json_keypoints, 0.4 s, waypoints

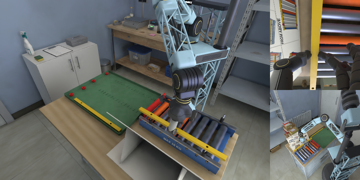R 505 565 141, -5 -4 -100, -89 -45 6, 16, tips 0 -22 175, 30 94 176, 0 17 177, -30 95 176. Base. Camera 860 931 715, -30 -74 -60, -93 38 0
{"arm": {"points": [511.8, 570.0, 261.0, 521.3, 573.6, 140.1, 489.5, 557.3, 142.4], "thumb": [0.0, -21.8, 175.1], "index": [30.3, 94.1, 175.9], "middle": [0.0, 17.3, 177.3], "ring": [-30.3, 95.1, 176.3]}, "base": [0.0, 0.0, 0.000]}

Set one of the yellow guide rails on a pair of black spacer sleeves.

{"arm": {"points": [512.3, 568.6, 256.7, 515.2, 568.8, 136.3, 496.5, 559.4, 137.6], "thumb": [0.0, -6.8, 169.4], "index": [30.3, 94.2, 175.8], "middle": [0.0, -6.3, 166.7], "ring": [-30.3, 95.8, 175.8]}, "base": [-0.1, 0.0, 0.000]}
